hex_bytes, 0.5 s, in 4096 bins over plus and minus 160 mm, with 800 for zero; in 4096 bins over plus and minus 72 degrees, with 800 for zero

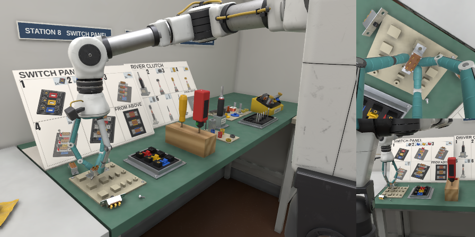R -205 322 569, 1 100 -1, -75 2 66, 13, tips 0 -18 199, 7 8 197, -6 8 197. Camera 377, 1 30 95, 100 -4 0

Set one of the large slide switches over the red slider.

38D8A97337F0807800FFF800800800800800800800800800
